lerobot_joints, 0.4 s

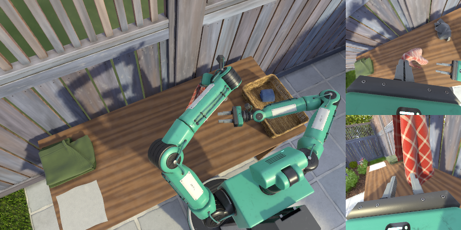R joints 90 62 -109 134 132 11 -54, 482 -68 1069, 42 90 -13, 91 -42 -2, 35. L joints 146 18 -105 90 110 -90 33, 556 46 1388, 52 13 -84, -43 -81 -39, 2. Torso joints 637. Base. Camera 75 438 2326, 39 -19 -90, -43 -90 1
{"right_j1.pos": 90.1, "right_j2.pos": 61.8, "right_j3.pos": -109.4, "right_j4.pos": 134.3, "right_j5.pos": 132.5, "right_j6.pos": 10.8, "right_j7.pos": -53.8, "right_grip.pos": 32, "left_j1.pos": 146.0, "left_j2.pos": 17.9, "left_j3.pos": -105.3, "left_j4.pos": 90.2, "left_j5.pos": 110.2, "left_j6.pos": -89.9, "left_j7.pos": 33.0, "left_grip.pos": 2, "t1.pos": 636.8, "forward.pos": 0.0, "left.pos": 0.0, "turn_left.pos": 0.0}

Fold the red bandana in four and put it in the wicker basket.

{"right_j1.pos": 94.6, "right_j2.pos": 56.8, "right_j3.pos": -114.1, "right_j4.pos": 134.7, "right_j5.pos": 137.2, "right_j6.pos": 16.2, "right_j7.pos": -56.4, "right_grip.pos": 32, "left_j1.pos": 147.7, "left_j2.pos": 13.7, "left_j3.pos": -108.4, "left_j4.pos": 86.8, "left_j5.pos": 112.2, "left_j6.pos": -93.7, "left_j7.pos": 42.1, "left_grip.pos": 0, "t1.pos": 635.4, "forward.pos": 0.0, "left.pos": -0.1, "turn_left.pos": 0.0}
